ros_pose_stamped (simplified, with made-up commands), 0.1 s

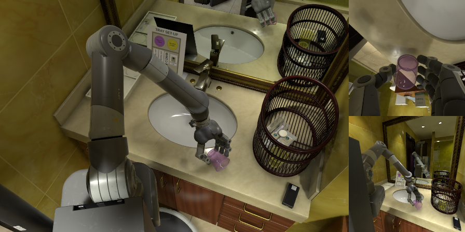R 272 -358 76, -38 -24 -89, 52 -85 0, 52, tips 0 -38 175, 30 34 178, 0 37 178, -30 37 178. Base. Camera -277 -169 1184, 57 -3 -82, -12 -99 -5
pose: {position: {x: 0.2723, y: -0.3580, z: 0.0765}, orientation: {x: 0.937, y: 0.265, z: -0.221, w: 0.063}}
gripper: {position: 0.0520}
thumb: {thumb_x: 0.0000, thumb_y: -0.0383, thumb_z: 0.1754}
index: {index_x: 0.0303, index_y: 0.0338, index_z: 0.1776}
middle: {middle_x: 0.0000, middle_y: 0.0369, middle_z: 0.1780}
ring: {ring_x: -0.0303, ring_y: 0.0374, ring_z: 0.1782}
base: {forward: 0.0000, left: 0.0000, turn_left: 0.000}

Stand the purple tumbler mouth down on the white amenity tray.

pose: {position: {x: 0.2988, y: -0.3484, z: 0.1059}, orientation: {x: 0.953, y: 0.253, z: -0.156, w: 0.055}}
gripper: {position: 0.0373}
thumb: {thumb_x: 0.0000, thumb_y: -0.0310, thumb_z: 0.1742}
index: {index_x: 0.0303, index_y: 0.0332, index_z: 0.1775}
middle: {middle_x: 0.0000, middle_y: 0.0316, middle_z: 0.1771}
ring: {ring_x: -0.0303, ring_y: 0.0310, ring_z: 0.1771}
base: {forward: 0.0002, left: 0.0000, turn_left: 0.000}
